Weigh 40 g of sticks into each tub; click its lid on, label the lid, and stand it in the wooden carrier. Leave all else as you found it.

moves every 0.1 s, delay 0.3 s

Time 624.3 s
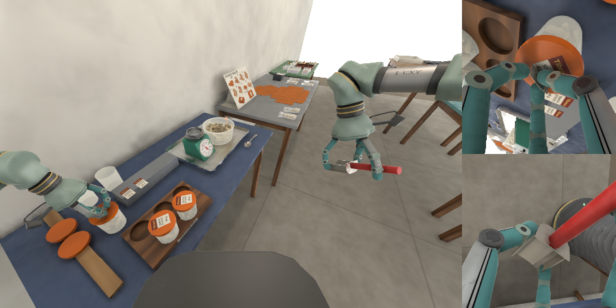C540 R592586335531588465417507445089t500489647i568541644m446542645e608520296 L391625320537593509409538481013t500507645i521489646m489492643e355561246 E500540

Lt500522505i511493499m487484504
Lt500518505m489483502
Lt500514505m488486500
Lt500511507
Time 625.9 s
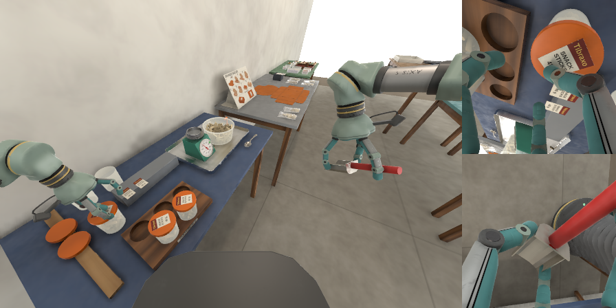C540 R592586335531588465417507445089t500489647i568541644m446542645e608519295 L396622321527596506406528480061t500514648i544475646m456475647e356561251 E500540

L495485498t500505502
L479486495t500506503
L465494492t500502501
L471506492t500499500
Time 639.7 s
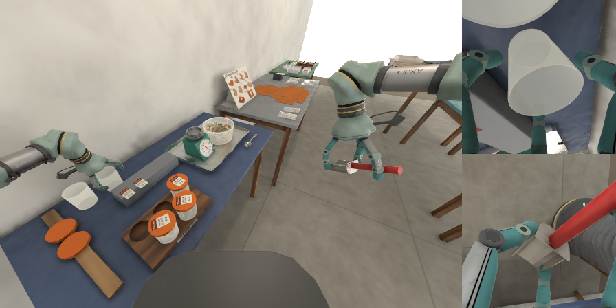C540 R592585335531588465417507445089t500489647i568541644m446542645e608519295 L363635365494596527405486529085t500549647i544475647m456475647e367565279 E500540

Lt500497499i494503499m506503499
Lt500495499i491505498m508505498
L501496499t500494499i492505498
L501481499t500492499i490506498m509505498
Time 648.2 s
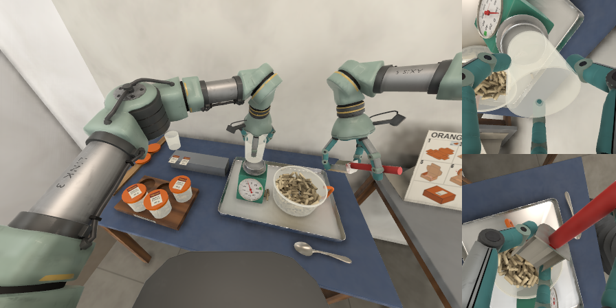C540 R591586334531588465417507445089t500489647i568541644m446542645e607519294 L521591367505596527424487563071t500543647i538479647m462478647e453539321 E500540

L503505499500502500500
L506511498500505501500
L507516498500506501500
L506517498500505501500
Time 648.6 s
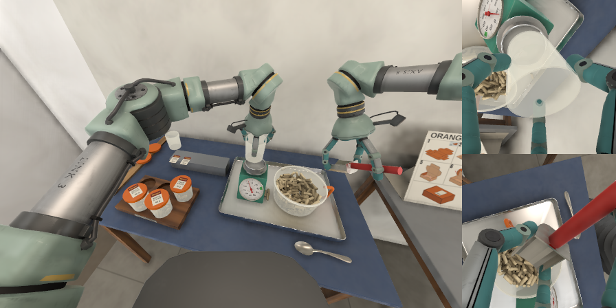C540 R592586335531588465417507445089t500489647i568541644m446542645e607519295 L522591367505596527424487563071t500543647i538479647m462478647e455539321 E500540

L503516499
L501515499500502500500
L500514499500501500500
L499514498
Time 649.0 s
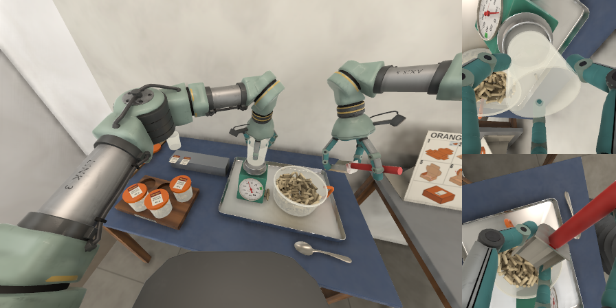C540 R592586335531588465417507445089t500489647i568541644m446542645e607519295 L524596367506596526427486567071t500543647i538479647m462478647e457542322 E500540

L499509498
hold
hold
hold
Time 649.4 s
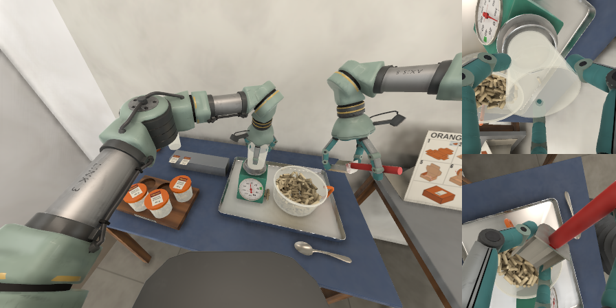C540 R592586335531588465417507445089t500489647i568541644m446542645e607519295 L525602367506596526429486569071t500543647i538479647m462478647e457545322 E500540

hold
hold
hold
hold
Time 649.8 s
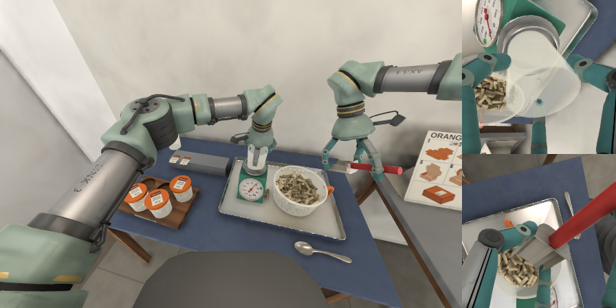C540 R592586335531588465417507445089t500489647i568541644m446542645e607519295 L525603367506596526429486569071t500543647i538479647m462478647e457546323 E500540

hold
hold
Lt500496499i495503499m504503499
Lt500499500i499500500m500500501
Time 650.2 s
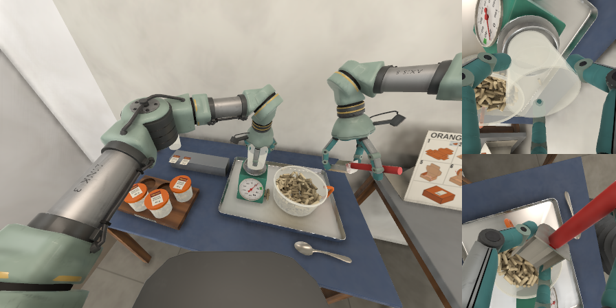C540 R592586335531588465417507445089t500489647i568541644m446542645e607519295 L525603367506596526429486569071t500543647i538479647m462478647e457546322 E500540

Lt500501500i501499500m499499500
Lt500503500i502499500m498499500
Lt500504500i504498500m497498500
Lt500509500i507496500m493496500
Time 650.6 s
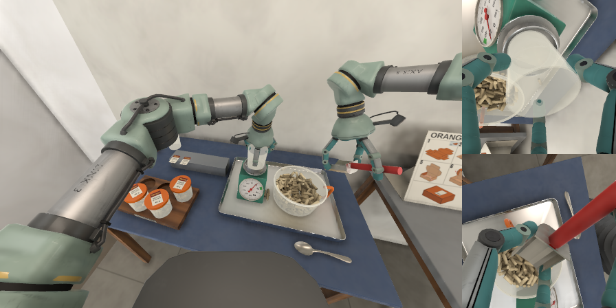C540 R592586335531588465417507445089t500489647i568541644m446542645e607519295 L525603367506596526429486569072t500544647i539478647m462478647e457546322 E500540

Lt500511500i509495500m491495500
hold
Lt500504500i504497500
hold
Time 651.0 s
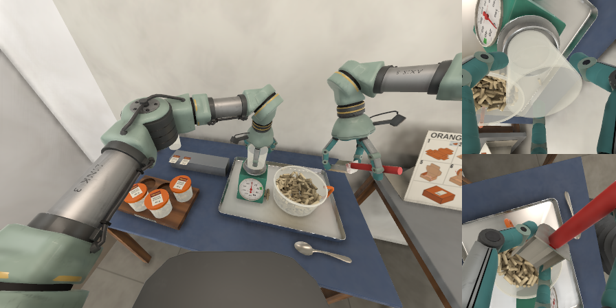C540 R592586335531588465417507445089t500489647i568541644m446542645e607519295 L525603367506596526429486569081t500548647i542476647m458476647e457546322 E500540

R494501497499504500500 L498489499
R485506494497510500500 L498473499
R474513490494518500500 L491455498
R466519487492524500500 L479444495
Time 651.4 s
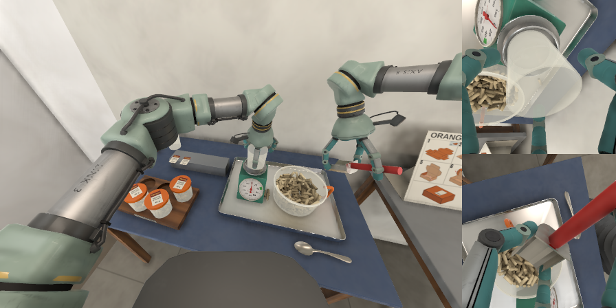C540 R592586335531588465417507445089t500489647i568541644m446542645e607519295 L525603367506596526429486569096t500556647i549472647m452472647e457546322 E500540

R461523485490529500500 L460448491
R458524484490531500500 L441463487
R457524484489532500500 L428480483
R458524483489531501500 L422491482
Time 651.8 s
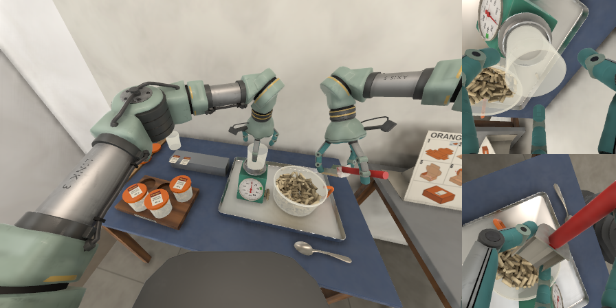C540 R585590332524586455409504459089t500489647i568541644m446542645e605523299 L523592366506596526429486569097t500556647i549472647m451472647e455538321 E500540

R461523484490529501500 L421495481
R467520485492526501500 L421496482
R477523492494519500500 L422496481
R490533502497511500500 L421496482
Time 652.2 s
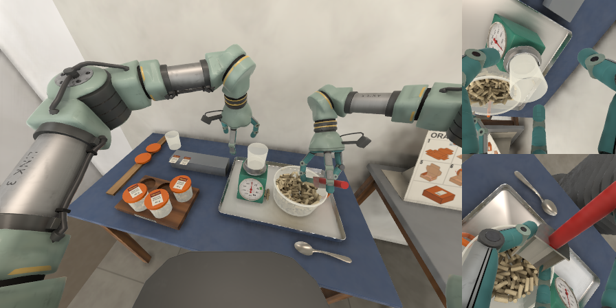C540 R570598327505579439400502494089t500489647i568541644m446542645e605535304 L502582362506596527429486568097t500556647i549472647m451472647e433532319 E500540

R500542510 L426496483
R505546515 L434497485
R507542517498500501500 L453498489
R508534519493500503500 L474498493
